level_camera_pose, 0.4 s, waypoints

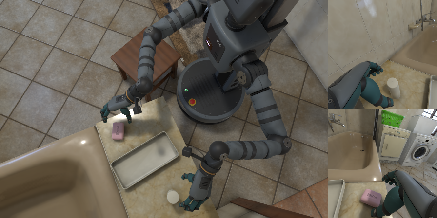R -200 923 231, -12 90 -42, -99 -11 4, 86, tips 15 -4 124, 21 98 126, 4 98 125, -12 97 122, -28 98 105. L 69 863 -49, -41 90 -15, 9 20 98, 82, tips 15 1 125, 21 -95 125, 4 -95 125, -12 -96 122, -28 -96 107. Camera 1576, 0 96 29, 100 0 0
R450731308488590458401489504086t500500500i500500500m500500500r500500500l500500500 L517716238459590485509520598082t500500500i500500500m500500500r500500500l500500500

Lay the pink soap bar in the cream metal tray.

R449732305487591461401487503086t500501500 L517718236463591485511521597082
